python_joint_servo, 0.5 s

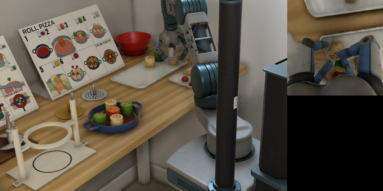R joints 27 -2 39 71 12 53 -78, 682 -353 42, 21 -23 -95, 74 67 0, 59, tips 0 -39 157, 21 0 125, 0 39 157, -21 0 125. Torso joints 517. Camera -734 980 812, 70 -57 -44, -65 -76 -5
arm.servo_j([0.476, -0.032, 0.674, 1.236, 0.202, 0.930, -1.363])
arm.gripper.move(0.059)
arm.move_thumb(0.000, -0.039, 0.157)
arm.move_index(0.021, 0.000, 0.125)
arm.move_middle(0.000, 0.039, 0.157)
arm.move_ring(-0.021, 0.000, 0.125)
torso.move(0.517)

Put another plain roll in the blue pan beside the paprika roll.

arm.servo_j([0.476, -0.032, 0.675, 1.235, 0.201, 0.931, -1.363])
arm.gripper.move(0.023)
arm.move_thumb(0.000, -0.021, 0.157)
arm.move_middle(0.000, 0.017, 0.155)
